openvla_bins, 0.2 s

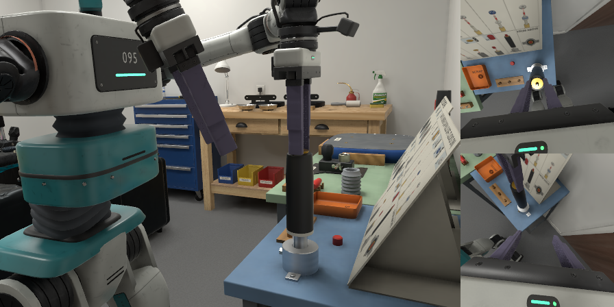R -19 -21 540, 41 87 28, 25 19 -95, 84. L 124 -14 676, 4 98 20, -44 20 -88, 31. Base. Camera 1167, -4 -98 -20

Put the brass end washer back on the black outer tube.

128 128 128 128 128 128 168 128 129 128 128 128 128 81 128 128 128
